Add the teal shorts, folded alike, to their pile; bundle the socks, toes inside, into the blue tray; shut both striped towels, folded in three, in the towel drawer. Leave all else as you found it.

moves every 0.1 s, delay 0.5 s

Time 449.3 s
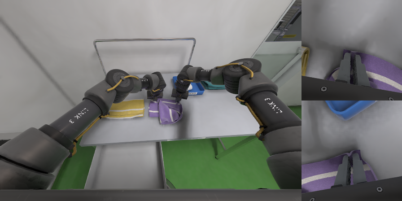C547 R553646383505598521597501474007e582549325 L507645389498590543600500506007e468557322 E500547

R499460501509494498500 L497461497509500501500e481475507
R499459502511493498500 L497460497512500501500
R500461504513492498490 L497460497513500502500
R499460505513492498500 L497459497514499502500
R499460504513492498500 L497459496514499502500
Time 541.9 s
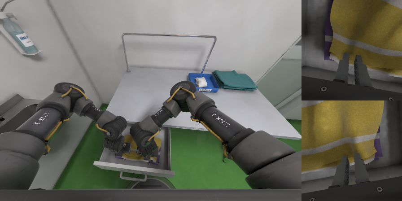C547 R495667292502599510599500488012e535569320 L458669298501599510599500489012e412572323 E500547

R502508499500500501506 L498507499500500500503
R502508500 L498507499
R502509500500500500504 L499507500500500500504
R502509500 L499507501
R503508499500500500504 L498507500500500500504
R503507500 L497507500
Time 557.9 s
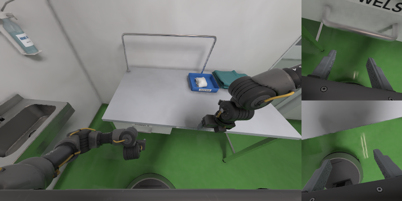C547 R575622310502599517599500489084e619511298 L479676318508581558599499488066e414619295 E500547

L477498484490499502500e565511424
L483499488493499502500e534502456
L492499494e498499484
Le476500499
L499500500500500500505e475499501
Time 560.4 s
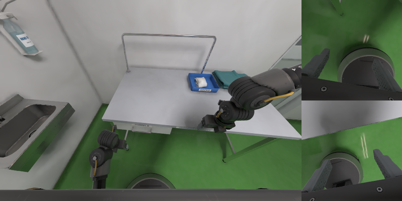C547 R575622310502599517599500489084e618511299 L448672306502599515599500488085e448643225 E500547

hold
hold
hold
hold
hold
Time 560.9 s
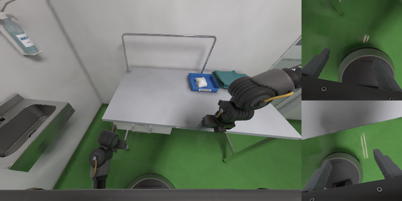C547 R575622310502599517599500489084e618511299 L448672306502599515599500488085e448643225 E500547

hold
hold
hold
hold
hold
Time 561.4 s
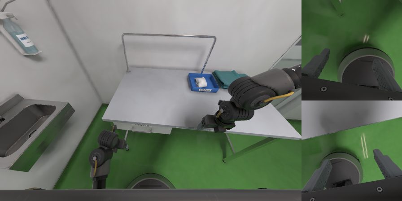C547 R575622310502599517599500489084e618511299 L448672306502599515599500488085e448643225 E500547

done
